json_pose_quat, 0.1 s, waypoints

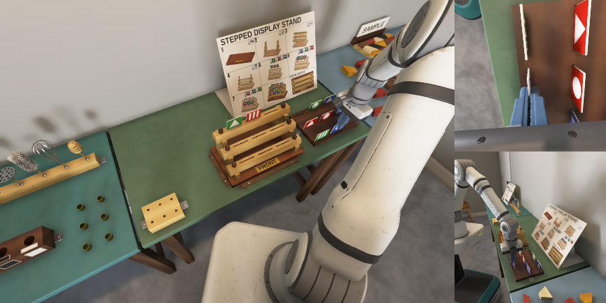R 586 -152 52, 0 0 -100, 79 61 0, 1. Camera -6 162 673, 54 10 -83, 18 -98 0
{"arm": {"position": [0.586, -0.152, 0.052], "rotation": [0.001, -0.439, -0.899, -0.002], "gripper": 0.001}}

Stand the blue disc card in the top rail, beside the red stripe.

{"arm": {"position": [0.584, -0.144, 0.104], "rotation": [-0.002, -0.439, -0.898, 0.000], "gripper": 0.000}}
